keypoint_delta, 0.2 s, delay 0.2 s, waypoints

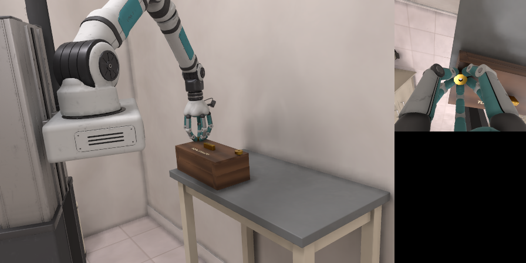R -23 349 1344, 0 100 -1, -14 -1 -99, 23, tips 0 -19 146, 19 -6 146, 12 17 146, -11 15 146, -18 -6 145. Base. Camera 463, -2 24 97, 100 8 0

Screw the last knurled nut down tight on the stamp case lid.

R499498500504500504500500496t500499500i502500500m501501500r499501500l498500500 B500500500
